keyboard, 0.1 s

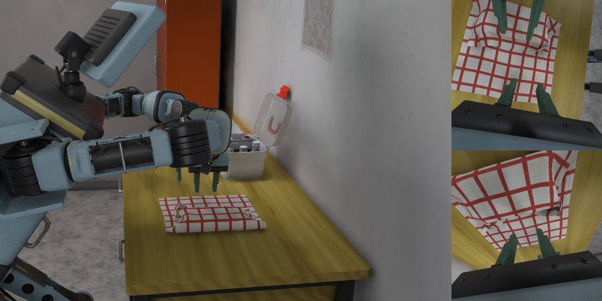R -40 562 1486, -5 94 33, -99 1 -17, 40. L -99 566 1583, 8 89 -44, -99 0 -17, 40. Base. Camera 653, 1 29 96, 100 -3 0

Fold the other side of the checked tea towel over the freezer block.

R> a22 f1 w5 L> d16 f2 w8 i2
